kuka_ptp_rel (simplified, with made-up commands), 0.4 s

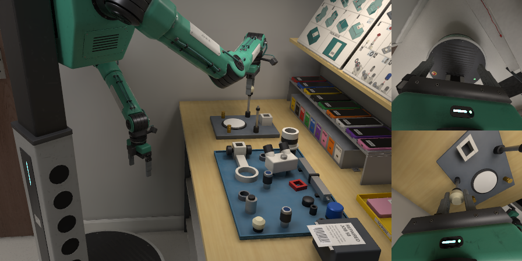R joints 51 9 -41 57 37 -96 91, 723 -140 940, -2 2 -100, -90 -44 1, 32. L joints 38 18 -115 88 32 -60 99, 269 46 652, 0 0 -100, 0 -100 0, 110. Torso joints 812. Base. Camera -518 -1132 1494, 62 66 -43, 73 -68 2

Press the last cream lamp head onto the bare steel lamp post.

R: PTP_REL {A1 0.13, A2 -0.12, A3 0.02, A4 -0.43, A5 0.04, A6 0.09, A7 -0.18}
R: GRIP(45.3)
L: PTP_REL {A1 0.00, A2 -0.02, A3 0.01, A4 -0.05, A5 0.03, A6 0.03, A7 -0.03}
